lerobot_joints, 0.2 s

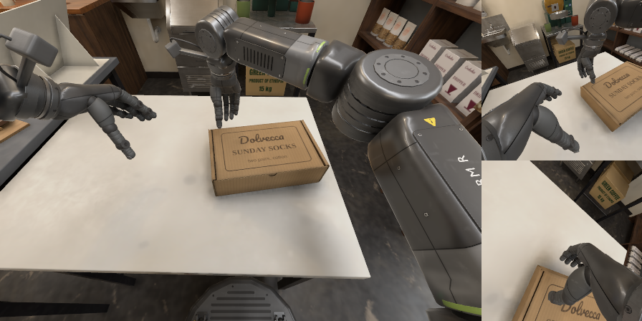R joints 109 -2 -93 53 91 -87 56, 576 60 78, -43 1 -90, 90 -2 -43, 69, tips 15 5 124, 21 89 125, 4 89 126, -13 89 121, -27 90 109. L joints 114 76 -82 129 89 -66 64, 432 211 163, -1 -42 -91, -100 2 0, 96, tips 15 12 123, 21 -105 125, 4 -106 125, -12 -107 122, -27 -102 104. Torso joints 196. Base. Head 0 43. Camera 147 2 424, 62 0 -78, 0 -100 0
{"right_j1.pos": 108.9, "right_j2.pos": -2.1, "right_j3.pos": -93.4, "right_j4.pos": 52.5, "right_j5.pos": 91.2, "right_j6.pos": -86.9, "right_j7.pos": 56.2, "right_grip.pos": 72, "right_thumb_x.pos": 14.9, "right_thumb_y.pos": 4.9, "right_thumb_z.pos": 124.4, "right_index_x.pos": 21.3, "right_index_y.pos": 89.0, "right_index_z.pos": 125.1, "right_middle_x.pos": 4.3, "right_middle_y.pos": 89.1, "right_middle_z.pos": 125.7, "right_ring_x.pos": -12.7, "right_ring_y.pos": 88.9, "right_ring_z.pos": 121.2, "right_little_x.pos": -26.9, "right_little_y.pos": 89.8, "right_little_z.pos": 108.9, "left_j1.pos": 114.0, "left_j2.pos": 75.7, "left_j3.pos": -82.3, "left_j4.pos": 128.5, "left_j5.pos": 89.0, "left_j6.pos": -65.7, "left_j7.pos": 64.5, "left_grip.pos": 100, "left_thumb_x.pos": 15.1, "left_thumb_y.pos": 12.3, "left_thumb_z.pos": 123.0, "left_index_x.pos": 21.4, "left_index_y.pos": -104.6, "left_index_z.pos": 124.6, "left_middle_x.pos": 4.1, "left_middle_y.pos": -106.2, "left_middle_z.pos": 125.3, "left_ring_x.pos": -12.4, "left_ring_y.pos": -106.7, "left_ring_z.pos": 121.6, "left_little_x.pos": -27.3, "left_little_y.pos": -101.8, "left_little_z.pos": 103.6, "t1.pos": 196.4, "forward.pos": 0.0, "left.pos": 0.0, "turn_left.pos": 0.0, "pan.pos": 0.1, "tilt.pos": 43.1}

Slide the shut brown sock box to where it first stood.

{"right_j1.pos": 110.4, "right_j2.pos": -1.2, "right_j3.pos": -92.6, "right_j4.pos": 54.1, "right_j5.pos": 91.5, "right_j6.pos": -88.1, "right_j7.pos": 56.9, "right_grip.pos": 75, "right_thumb_x.pos": 14.9, "right_thumb_y.pos": 1.9, "right_thumb_z.pos": 124.3, "right_index_x.pos": 21.3, "right_index_y.pos": 91.0, "right_index_z.pos": 125.1, "right_middle_x.pos": 4.3, "right_middle_y.pos": 91.1, "right_middle_z.pos": 124.7, "right_ring_x.pos": -12.7, "right_ring_y.pos": 91.9, "right_ring_z.pos": 121.2, "right_little_x.pos": -27.9, "right_little_y.pos": 92.8, "right_little_z.pos": 107.9, "left_j1.pos": 114.0, "left_j2.pos": 75.7, "left_j3.pos": -82.2, "left_j4.pos": 128.6, "left_j5.pos": 89.0, "left_j6.pos": -65.7, "left_j7.pos": 64.5, "left_grip.pos": 100, "left_thumb_x.pos": 15.0, "left_thumb_y.pos": 12.3, "left_thumb_z.pos": 123.3, "left_index_x.pos": 21.4, "left_index_y.pos": -105.8, "left_index_z.pos": 124.5, "left_middle_x.pos": 4.1, "left_middle_y.pos": -106.4, "left_middle_z.pos": 125.2, "left_ring_x.pos": -12.3, "left_ring_y.pos": -106.1, "left_ring_z.pos": 121.5, "left_little_x.pos": -28.6, "left_little_y.pos": -104.6, "left_little_z.pos": 101.8, "t1.pos": 196.4, "forward.pos": 0.0, "left.pos": 0.0, "turn_left.pos": 0.0, "pan.pos": 0.1, "tilt.pos": 43.1}
